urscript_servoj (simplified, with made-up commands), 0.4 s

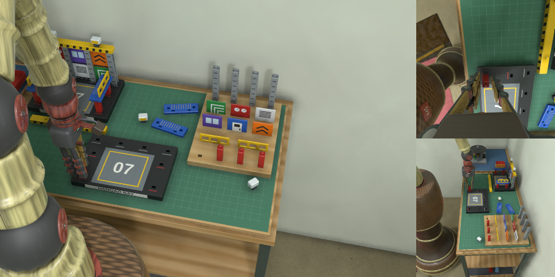R joints -16 8 45 111 0 16 -72, 422 106 77, -1 0 -100, 100 -4 -1, 27. Torso joints 289. Base. Camera -283 -338 1094, 64 10 -76, 16 -99 1
servoj([-0.2725, 0.1315, 0.7884, 1.9308, -0.0055, 0.2875, -1.2515])
rq_move(203)
set_torso([0.289])
set_base([0.000, 0.000, 0.0000])

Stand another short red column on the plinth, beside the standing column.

servoj([-0.2683, 0.0530, 0.7412, 1.9737, -0.0043, 0.3701, -1.2571])
set_base([0.000, 0.000, 0.0001])
